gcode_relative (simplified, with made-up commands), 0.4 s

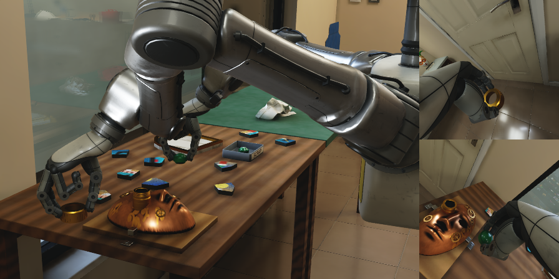R 576 -103 952, 0 0 -100, 99 12 0, 28, tips 15 28 134, 26 72 135, 7 71 135, -11 47 60. L 615 304 969, 0 0 -100, -77 -64 0, 40, tips 14 -22 134, 26 -78 135, 7 -78 135, -11 -46 60. Base. Camera 46 1139 1389, 33 -90 -28, -94 -35 2

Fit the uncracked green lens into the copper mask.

T1 G91 G1 X24.8 Y86.4 Z13.4 A0.1 B0.4 C3.3 S12.9
T2 G91 G1 X-0.1 Y0.4 Z-0.1 A0.0 B0.0 C0.0 S25.0
